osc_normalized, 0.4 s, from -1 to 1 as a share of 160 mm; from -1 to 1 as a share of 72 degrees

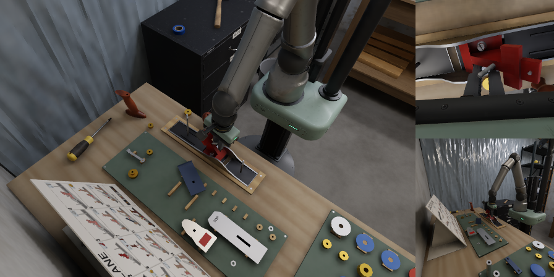R 408 -43 863, -1 -5 -100, -7 -100 5, 10. Base. Camera 846 237 1639, -46 -34 -82, -62 78 3

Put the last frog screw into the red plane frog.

[0.002, 0.001, -0.021, 0.000, 0.000, 0.000, 0.85, 0.000, 0.000, 0.000]
